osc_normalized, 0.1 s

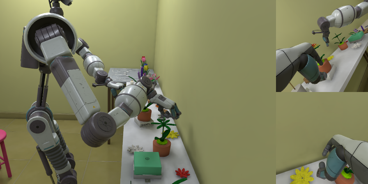R 626 -300 138, 34 1 -94, 49 -85 17, 13, tips 24 34 133, 26 81 135, 9 55 93. L 441 40 134, 34 -43 -84, -52 66 -54, 16, tips 21 -33 153, 23 -83 155, 9 -54 93. Camera 31 -1377 692, 32 89 -31, 95 -32 4

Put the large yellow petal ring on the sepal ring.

[0.039, 0.058, -0.128, 0.020, 0.047, -0.006, 0.77, 0.001, -0.007, -0.003, 0.001, -0.013, -0.003, 0.000, 0.000, -0.008, 0.001, 0.000, 0.000, 0.000, 0.000, 0.000, 0.74, 0.000, 0.000, 0.000, 0.000, 0.000, 0.000, 0.000, 0.000, 0.000]
